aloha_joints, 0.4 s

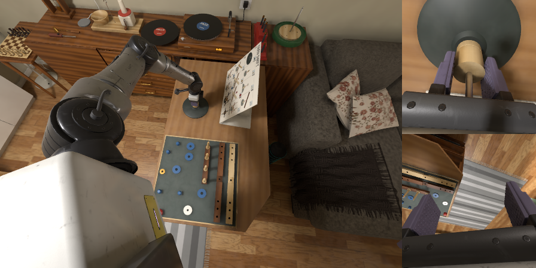R joints 89 46 -81 98 90 -98 52, 546 -251 514, 0 0 -100, 0 -100 0, 94. L joints 44 63 -95 64 91 -39 -33, 381 579 70, 0 0 -100, 56 83 0, 39. Torso joints 543. Base. Head 66 68. Camera 183 52 907, 16 35 -92, 91 -41 0
[0.760, 1.099, -1.658, 1.117, 1.592, -0.682, -0.572, 0.41, 1.555, 0.810, -1.420, 1.710, 1.578, -1.710, 0.900, 1.00, 0.543, 0.000, 0.000, 0.000, 1.150, 1.181]

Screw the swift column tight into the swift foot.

[0.739, 1.100, -1.625, 1.122, 1.560, -0.686, -1.464, 0.00, 1.553, 0.811, -1.420, 1.711, 1.577, -1.709, 0.900, 1.00, 0.544, 0.000, 0.000, 0.000, 1.149, 1.181]
